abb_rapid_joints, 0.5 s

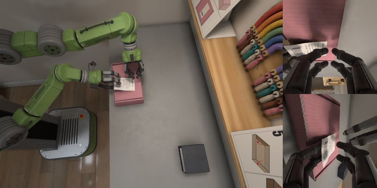R joints -47 -6 62 45 -19 -76 73, 590 140 116, 81 2 -59, 59 1 81, 31, tips 18 -23 147, 18 24 147, -18 24 147, -18 -24 147. L joints 7 49 24 25 69 -122 -141, 694 162 132, 4 -46 -89, 100 2 3, 7, tips 18 11 147, 18 -12 147, -18 -11 146, -18 10 147. Torso joints 645. Base. Camera 706 -198 799, 1 35 -94, 99 -10 -2
T_ROB_R: MoveAbsJ [-47.5,-5.6,62.0,45.0,-19.3,-75.5,73.0], vmax, fine, tool0;
T_ROB_R: g_MoveTo 31.3;
T_ROB_R: Set_thumb [18.3,-23.4,147.0];
T_ROB_R: Set_index [18.4,23.9,146.8];
T_ROB_R: Set_middle [-18.4,24.2,146.7];
T_ROB_R: Set_ring [-18.4,-23.8,146.7];
T_ROB_L: MoveAbsJ [7.4,49.3,24.4,24.6,69.4,-121.8,-140.5], vmax, fine, tool0;
T_ROB_L: g_MoveTo 7.0;
T_ROB_L: Set_thumb [18.3,11.4,146.6];
T_ROB_L: Set_index [18.4,-11.5,146.6];
T_ROB_L: Set_middle [-18.4,-11.0,146.5];
T_ROB_L: Set_ring [-18.4,10.4,146.5];
Set_torso [644.9];
Set_base [0.0,0.0,0.0];

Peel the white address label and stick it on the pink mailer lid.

T_ROB_R: MoveAbsJ [-46.5,-8.6,63.4,47.1,-18.7,-75.3,71.7], vmax, fine, tool0;
T_ROB_R: g_MoveTo 31.5;
T_ROB_R: Set_thumb [18.3,-23.5,147.0];
T_ROB_R: Set_index [18.4,23.6,146.8];
T_ROB_R: Set_middle [-18.4,23.8,146.7];
T_ROB_R: Set_ring [-18.4,-23.5,146.8];
T_ROB_L: MoveAbsJ [6.1,47.8,25.9,25.3,69.5,-121.8,-139.1], vmax, fine, tool0;
T_ROB_L: g_MoveTo 6.8;
T_ROB_L: Set_thumb [18.2,11.2,146.5];
T_ROB_L: Set_index [18.4,-12.1,146.9];
T_ROB_L: Set_middle [-18.4,-10.6,146.6];
T_ROB_L: Set_ring [-18.4,10.7,146.6];
Set_base [1.4,11.1,0.0];
